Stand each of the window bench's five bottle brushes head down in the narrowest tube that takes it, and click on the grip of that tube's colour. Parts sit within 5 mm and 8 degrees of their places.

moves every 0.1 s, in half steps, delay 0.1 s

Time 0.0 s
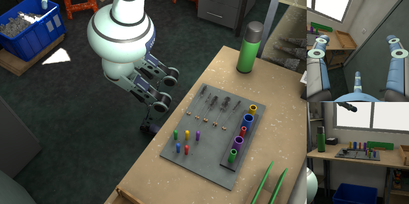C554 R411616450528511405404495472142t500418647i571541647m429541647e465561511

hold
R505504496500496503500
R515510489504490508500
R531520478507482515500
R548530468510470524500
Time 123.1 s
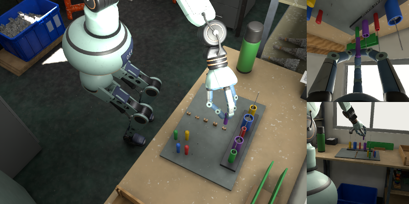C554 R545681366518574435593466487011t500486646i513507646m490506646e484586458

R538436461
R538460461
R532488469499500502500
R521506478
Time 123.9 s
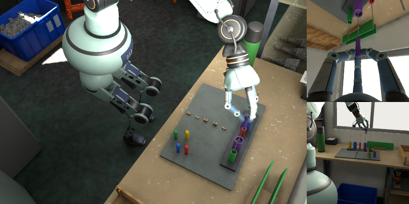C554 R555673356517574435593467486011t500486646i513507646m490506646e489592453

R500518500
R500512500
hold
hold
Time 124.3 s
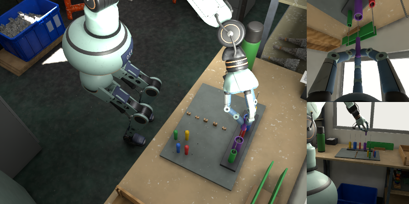C554 R555676356517574435593467487011t500486646i513507646m490506646e489593453

R500510500t500512494i485489490m514492492
R500520500t500519489i477485483m522487485
R500526500t500522487i474483480m524486482
R500526500i474483479m524486482
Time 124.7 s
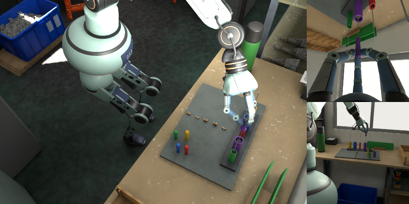C554 R555678356517574435593467487010t500487646i513507646m490505645e490594452

R499526502
R500530500i475482480
R501530498t500520488i475484481m527484479
hold
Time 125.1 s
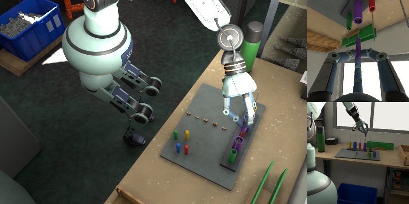C554 R555680356518573434593466487010t500489645i511509645m489507646e490595452

hold
hold
hold
hold
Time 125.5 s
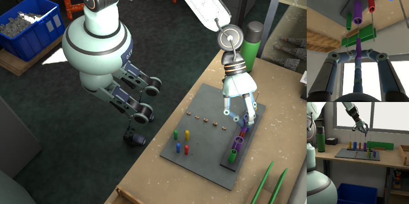C554 R555680356518573434593466487010t500489644i510510645m489507646e490595452

hold
hold
R500516497
R500508497
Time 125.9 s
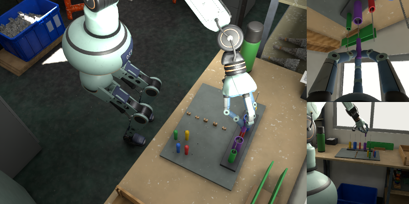C554 R555680356518573434593466487010t500490644i510511645m488507646e491595452

R500500497
R498496499
R500496500m526485480
hold
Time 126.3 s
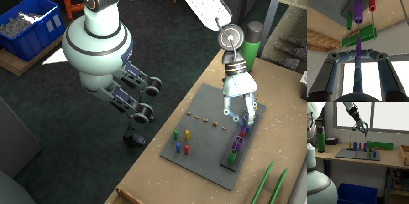C554 R555680356517574435593467487009t500489645i511509645m489506645e490594452

hold
hold
R500500500
R500504500
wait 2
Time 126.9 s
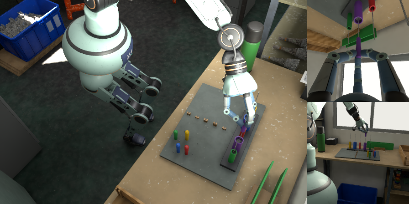C554 R555680356517574435593467487009t500489645i511509645m489506645e490594452

Rt500515491i480487486m520488486
Rt500505497i493495496m507496496
Rt500499500i501500500m499500500
Rt500497500i503502500m498502500
Rt500496500i504502500m496502500
Rt500490501i508503500m491505500
Rm490506500
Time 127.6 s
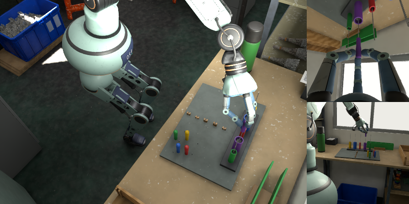C554 R555680356517574435593467487016t500485645i514511646m487508646e490594452

Ri505501501m494503501
Rm498501501
hold
Ri500499500m501500500
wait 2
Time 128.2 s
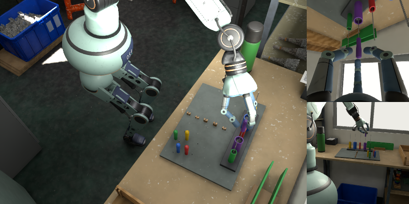C554 R555680356517574435593467487032t500476646i521513647m479512647e490595452

R499488509
R494476523
R483468537502506501500
R472474549504514501500
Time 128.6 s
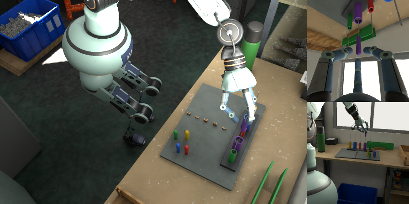C554 R554676359517574435593467486032t500476646i521512647m479512647e489592454

R456504550506526502500
R442540542506540505500
R434566536505550504500
R429582533502556504500
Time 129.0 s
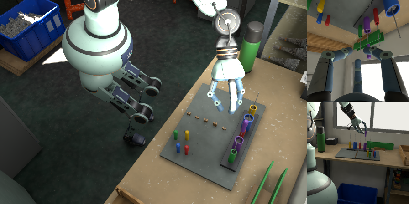C554 R543680369500577436588469464032t500476646i521512647m479512647e487587460

R428588532498558503500
R432586530493554503500
R441576527492548501500
R453558520492540501500
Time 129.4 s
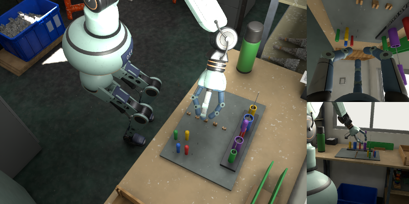C554 R526698376473574439567469432032t500476646i521512647m479512647e493594457

R468540514492528501500
R480526510494518501500
R488516506497510500500
R493508503498506499500
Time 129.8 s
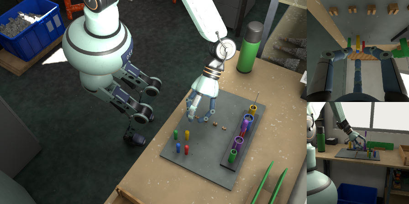C554 R520706379461571441553465422032t500476646i521512647m479512647e498600455

hold
hold
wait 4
R495508489
R489518477
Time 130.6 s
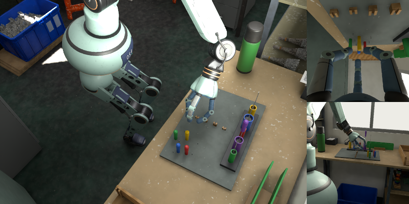C554 R519706379460571442551465422032t500476646i521512647m479512647e498600455

R483524468
R481526464
R482522470
R486514478
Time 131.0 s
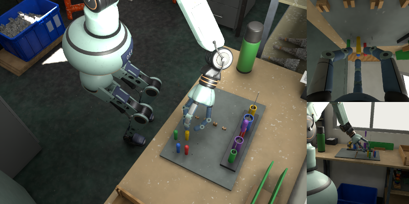C554 R515712372460571442551465422032t500476646i521512647m479512647e498605449

R491508486
R493506490
R496504495
hold
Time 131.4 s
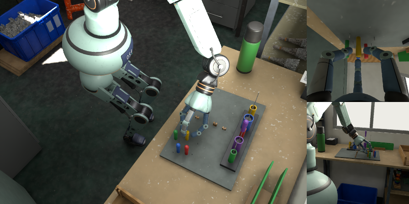C554 R514714369460571442551465422032t500476646i521512647m479512647e497606448

hold
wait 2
Rt500504501i496497500m504497500
hold
Rt500504500i496498500m504497500
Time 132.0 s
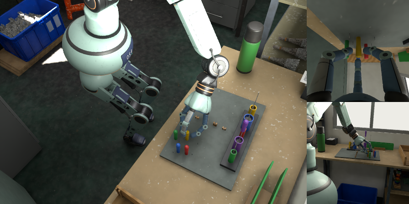C554 R514714369460571442552465422028t500478647i519511647m481511647e497606448

Rt500506500i495498500m505497500
Rt500506500i495498500m505498500
Rt500505500i495497500m505498500
Rt500506500i495497500m505497500
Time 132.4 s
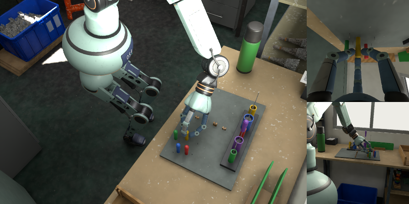C554 R514714369460571442551465422016t500485647i514509647m487508647e497606448

Rt500500499i500499500m505497500
Rt500502499i497498498m502499499
Rt500506497i492494495m506496496
Rt500511495i487492493m510494493
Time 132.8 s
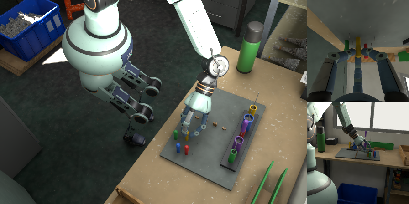C554 R514714369460571442551465422014t500485647i514509647m489507647e497606448

Rt500510496i488492494m509495495
R500496500
R500492500i489492494
R500484500
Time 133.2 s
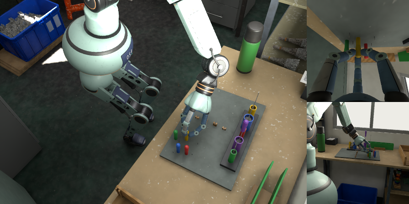C554 R514713369460571442551465422011t500486647i513508647m489506646e497605448

R500474500
R500470500
R500470500
R500476500
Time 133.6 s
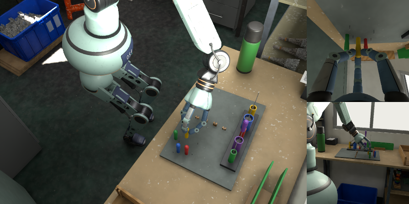C554 R514708369460571442551465422011t500486647i513508647m489506646e496602449

R500484500
hold
R500498500
hold
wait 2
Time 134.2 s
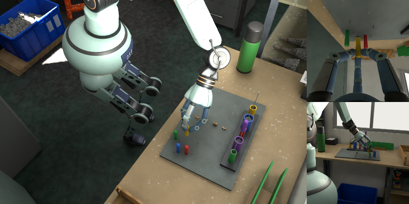C554 R514705369460571442551465422011t500486647i513508647m489506646e495600450

R511498505500494500500
R524492515503486500500
R542486528504476498500i490491494m509496496
R557482537504466498500
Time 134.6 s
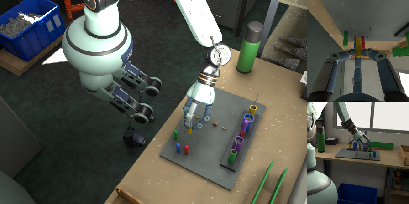C554 R519703373467572439559465427011t500486647i513508647m489506646e495598453

R573476546505456496500
R585472554505450496500
R591470558504448498500t500510495i489491493m509495495
R589470557503446500500i487490492m510495494
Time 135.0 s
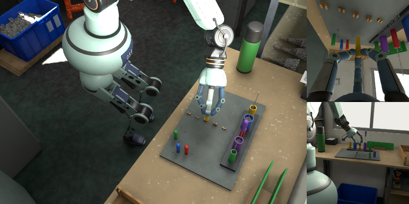C554 R537697384492575434581466452011t500486647i513508647m490506646e493591462

R585470557500446500500t500512494i486489491m511494493
R579472555498450499500i485489491m512494493
R565478547497458500500
R550482536499466502500t500510495i488490493m509495495
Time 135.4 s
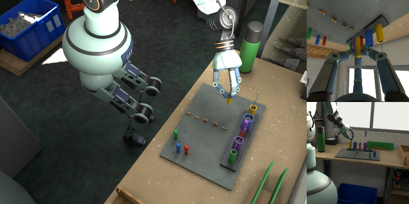C554 R555692395516574435593466485011t500487647i513508647m490506646e492586469

R534486522500478500500i489491494m508496496
R519492514500486500500t500509496
R511496508498492499500m507496496
R508498506498494499500
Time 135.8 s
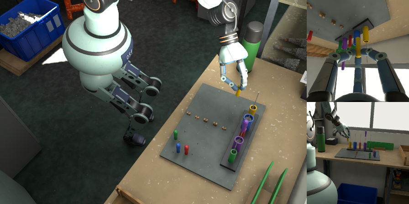C554 R561690399524574437594467497011t500487647i513508647m490506646e491585471

hold
hold
hold
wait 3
R502486497
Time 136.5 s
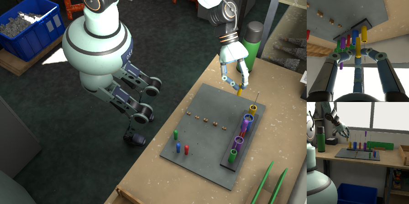C554 R561690399525573437594466498011t500486647i513508647m490506646e491585471

R505468494
R512446487
R519430477
R529426467501500498500
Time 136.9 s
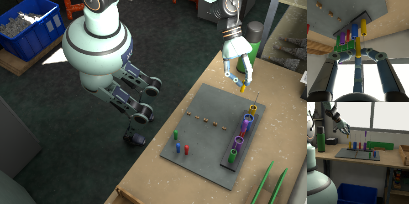C554 R563681397525573437594466498011t500486647i513508647m490506646e489583471

R537436460502500497500i488490493m506496497
R538460461
R531486468
R520508480500500500500
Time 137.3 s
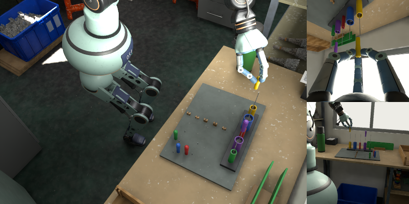C554 R571670389526574438594465497011t500486647i513508647m489506646e489583469

R510518490
R502520497
R501518498t501510495i488490492m507496496
R500518500
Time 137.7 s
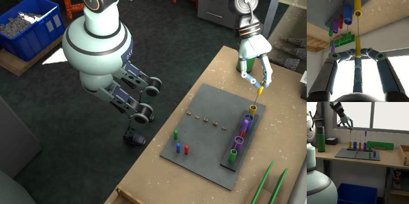C554 R573674387526574438594465497011t500486647i513508647m489506646e492587467

R500518500
R499516502t501510495i488489492m510495495
Rt501511495i488487492m513494494
Rt501512494i487487491m513495494
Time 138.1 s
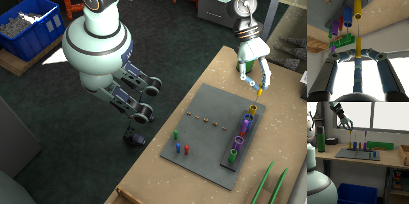C554 R572676387526574438594465497011t500487647i512509647m489506646e492588467

Rt501512494m512495494
Rt501512494
hold
R500506500t501518490i479483485m519490488
R500514500t501523486i473480478m526486481
